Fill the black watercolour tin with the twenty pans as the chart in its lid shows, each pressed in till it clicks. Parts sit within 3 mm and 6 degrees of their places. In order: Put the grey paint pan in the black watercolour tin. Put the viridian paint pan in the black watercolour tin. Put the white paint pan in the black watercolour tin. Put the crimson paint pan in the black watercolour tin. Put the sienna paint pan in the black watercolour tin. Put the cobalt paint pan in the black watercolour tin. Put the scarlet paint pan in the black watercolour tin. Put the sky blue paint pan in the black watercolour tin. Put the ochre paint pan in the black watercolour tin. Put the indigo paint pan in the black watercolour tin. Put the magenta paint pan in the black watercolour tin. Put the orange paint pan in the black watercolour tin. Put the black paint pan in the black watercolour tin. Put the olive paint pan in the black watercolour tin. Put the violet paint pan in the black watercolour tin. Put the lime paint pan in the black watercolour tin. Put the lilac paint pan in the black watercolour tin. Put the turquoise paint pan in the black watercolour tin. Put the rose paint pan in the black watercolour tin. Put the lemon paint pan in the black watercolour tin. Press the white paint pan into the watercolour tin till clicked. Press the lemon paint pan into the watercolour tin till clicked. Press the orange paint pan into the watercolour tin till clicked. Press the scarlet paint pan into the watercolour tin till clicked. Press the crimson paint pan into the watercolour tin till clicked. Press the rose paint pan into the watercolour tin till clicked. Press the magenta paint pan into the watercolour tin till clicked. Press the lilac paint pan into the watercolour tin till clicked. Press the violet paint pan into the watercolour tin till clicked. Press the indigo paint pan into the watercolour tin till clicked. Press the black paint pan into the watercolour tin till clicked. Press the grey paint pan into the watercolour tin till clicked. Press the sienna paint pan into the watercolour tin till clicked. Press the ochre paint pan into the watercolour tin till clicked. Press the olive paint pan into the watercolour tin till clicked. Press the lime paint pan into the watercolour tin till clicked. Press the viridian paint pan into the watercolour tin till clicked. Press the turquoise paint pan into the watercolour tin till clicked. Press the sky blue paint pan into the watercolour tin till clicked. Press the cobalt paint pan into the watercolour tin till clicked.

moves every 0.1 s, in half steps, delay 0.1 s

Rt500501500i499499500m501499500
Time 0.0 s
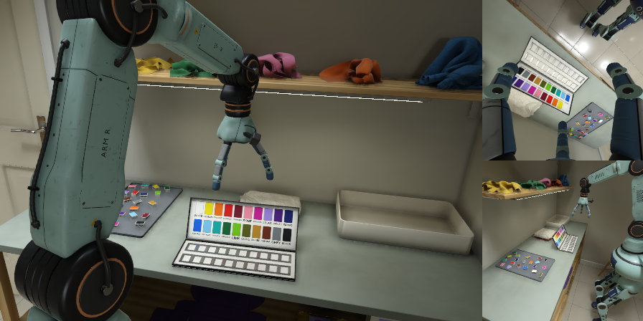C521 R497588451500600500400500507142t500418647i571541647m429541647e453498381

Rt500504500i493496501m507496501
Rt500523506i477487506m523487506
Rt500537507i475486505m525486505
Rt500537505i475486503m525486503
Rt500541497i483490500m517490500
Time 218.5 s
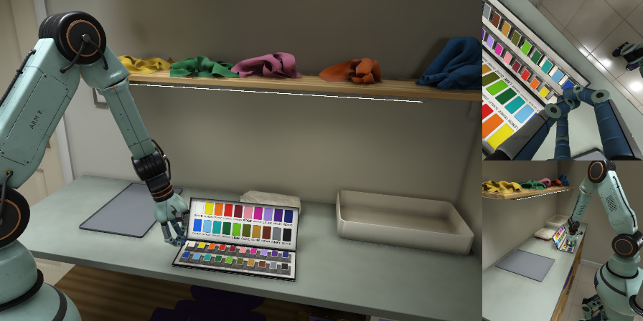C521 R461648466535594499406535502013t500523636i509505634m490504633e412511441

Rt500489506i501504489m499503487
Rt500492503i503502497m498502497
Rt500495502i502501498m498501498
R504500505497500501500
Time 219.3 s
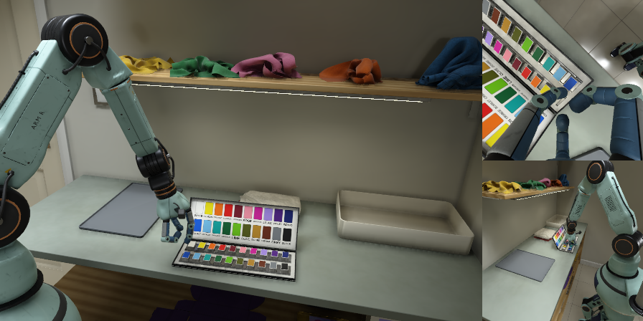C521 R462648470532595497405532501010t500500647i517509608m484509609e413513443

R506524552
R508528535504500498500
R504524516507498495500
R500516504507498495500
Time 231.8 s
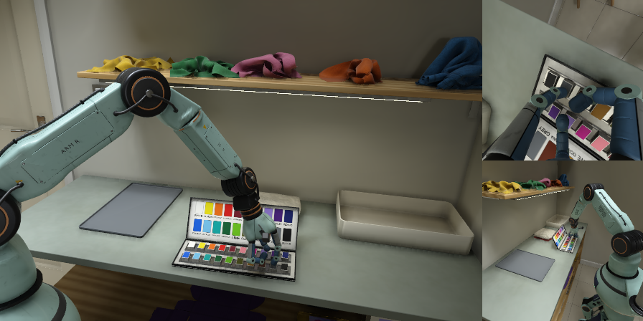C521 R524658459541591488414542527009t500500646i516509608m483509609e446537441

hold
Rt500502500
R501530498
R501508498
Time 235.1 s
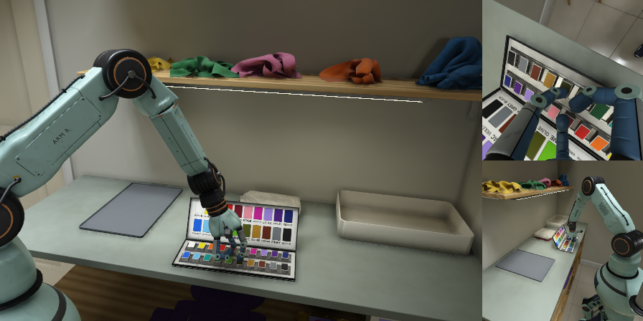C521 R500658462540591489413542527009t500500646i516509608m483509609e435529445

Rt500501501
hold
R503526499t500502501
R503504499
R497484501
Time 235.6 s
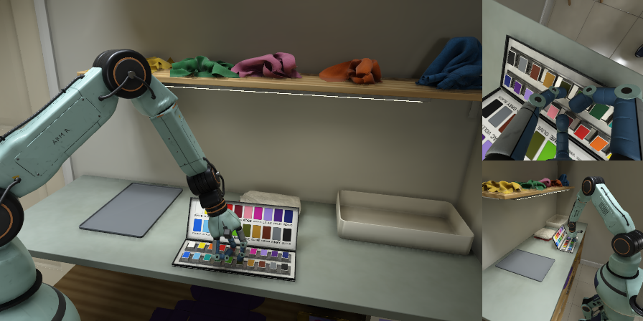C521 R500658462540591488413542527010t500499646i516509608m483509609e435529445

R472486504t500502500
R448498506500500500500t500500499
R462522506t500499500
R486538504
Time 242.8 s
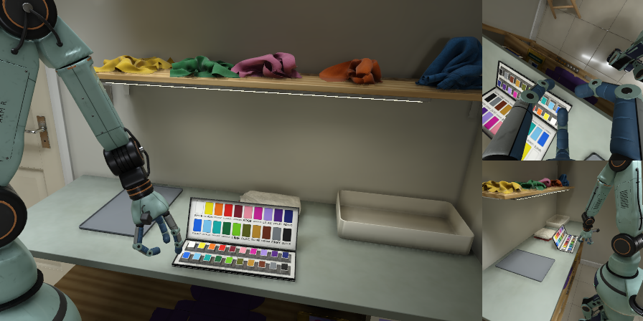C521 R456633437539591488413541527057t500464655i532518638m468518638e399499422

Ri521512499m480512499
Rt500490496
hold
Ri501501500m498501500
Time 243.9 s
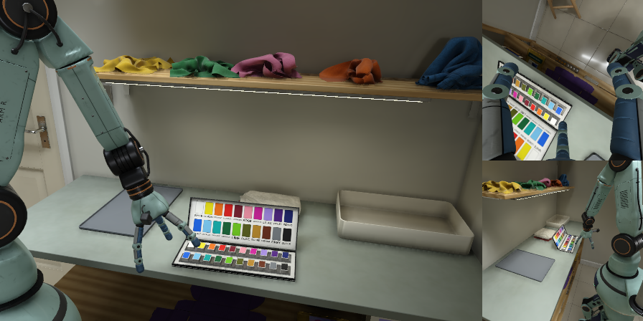C521 R456633437539591488413541527142t500418647i571541647m429541647e399499422

done
